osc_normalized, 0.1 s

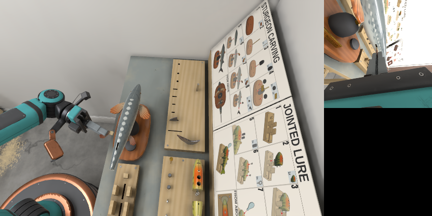R 499 -187 992, 11 -98 -14, 3 -13 99, 3. Base. Camera 390 -524 1645, 40 30 -87, 56 -83 -3

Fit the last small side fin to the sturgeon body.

[0.000, 0.000, 0.000, 0.000, 0.000, 0.000, 1.00, 0.000, 0.000, 0.000]
